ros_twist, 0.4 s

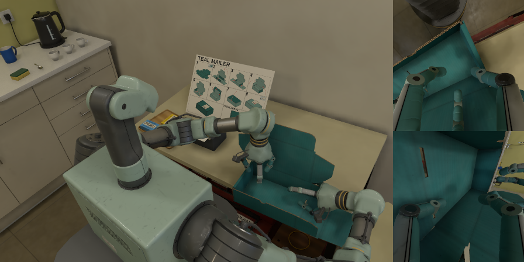R 539 -138 42, 3 88 -47, 38 42 82, 72, tips 0 -35 145, 44 26 146, -39 25 148. L 487 5 104, -1 0 -100, -14 99 0, 55, tips 0 36 147, 30 -18 147, -31 -19 147. Base. Camera -177 -408 951, 53 56 -63, 66 -74 -11

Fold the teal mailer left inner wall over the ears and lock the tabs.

right_twist: {linear: {x: 0.000, y: 0.000, z: 0.000}, angular: {x: 0.00, y: 0.00, z: 0.00}}
right_gripper: {position: 0.082}
right_thumb: {thumb_x: 0.000, thumb_y: -0.016, thumb_z: -0.002}
right_index: {index_x: -0.003, index_y: -0.001, index_z: 0.000}
right_middle: {middle_x: -0.005, middle_y: -0.002, middle_z: 0.000}
left_twist: {linear: {x: 0.005, y: -0.019, z: -0.162}, angular: {x: 0.00, y: 0.00, z: 0.00}}
left_gripper: {position: 0.056}
left_thumb: {thumb_x: 0.000, thumb_y: 0.000, thumb_z: 0.000}
left_index: {index_x: 0.000, index_y: 0.000, index_z: 0.000}
left_middle: {middle_x: 0.000, middle_y: 0.000, middle_z: 0.000}
cmd_vel: {linear: {x: 0.000, y: 0.000}, angular: {z: 0.000}}
